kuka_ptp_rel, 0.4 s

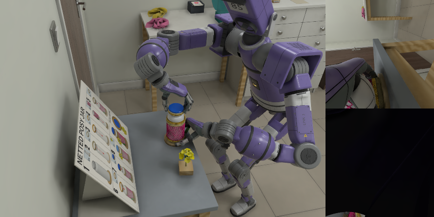R joints 129 4 -83 57 127 -107 -99, 489 46 944, 0 0 -100, -94 34 0, 56, tips 15 12 124, 20 83 125, 4 83 125, -12 77 122. L joints 45 42 -29 125 67 -42 -89, 483 51 790, 79 -30 -53, 31 95 -8, 72, tips 4 -4 123, 14 -91 124, 3 -90 125, -12 -89 122. Torso joints 303. Camera 933 779 1588, -37 -70 -60, -88 47 0

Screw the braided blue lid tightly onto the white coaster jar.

R: PTP_REL {A1 0.00, A2 -0.46, A3 0.08, A4 -0.77, A5 -0.16, A6 -0.23, A7 -0.23}
R: GRIP(40.7)
L: GRIP(57.0)
